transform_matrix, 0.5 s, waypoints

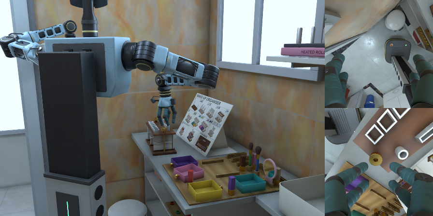R 392 -206 180, -1 -9 -100, 98 -18 1, 35, tips 19 -26 131, 19 26 131, -19 26 131, -19 -26 131. L 353 336 451, 0 0 -100, 0 -100 0, 112, tips 19 66 131, 19 -66 131, -19 -66 131, -19 66 131. Base. Camera -952 -696 568, 91 35 -21, 36 -93 -1
right matrix: 0.183 0.983 -0.011 0.392 0.979 -0.183 -0.085 -0.206 -0.086 0.005 -0.996 0.180; gripper: 0.035; thumb: 0.019 -0.026 0.131; index: 0.019 0.026 0.131; middle: -0.019 0.026 0.131; ring: -0.019 -0.026 0.131
left matrix: 1.000 0.000 -0.002 0.353 0.000 -1.000 0.000 0.336 -0.002 0.000 -1.000 0.451; gripper: 0.112; thumb: 0.019 0.066 0.131; index: 0.019 -0.066 0.131; middle: -0.019 -0.066 0.131; ring: -0.019 0.066 0.131
base: 0.000 0.000 0.000

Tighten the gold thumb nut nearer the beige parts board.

right matrix: 0.072 0.997 -0.002 0.388 0.994 -0.072 -0.087 -0.208 -0.087 0.004 -0.996 0.176; gripper: 0.036; middle: -0.019 0.025 0.131
left matrix: 1.000 0.000 -0.001 0.353 0.000 -1.000 0.000 0.336 -0.001 0.000 -1.000 0.451
